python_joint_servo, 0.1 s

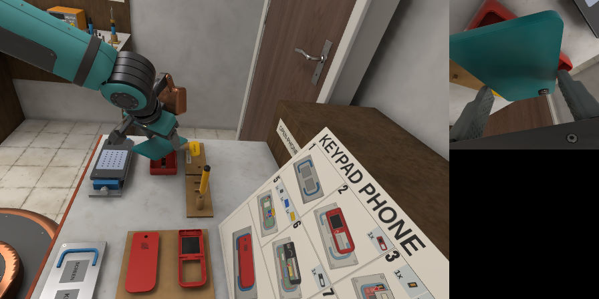R joints -19 -11 128 33 47 -67, 518 248 70, 18 48 -86, -92 39 2, 74. Camera 628 -303 450, 8 82 -57, 99 1 15
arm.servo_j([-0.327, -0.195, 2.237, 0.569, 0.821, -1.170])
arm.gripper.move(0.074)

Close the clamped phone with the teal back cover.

arm.servo_j([-0.213, -0.266, 2.300, 0.716, 1.088, -1.639])
arm.gripper.move(0.064)
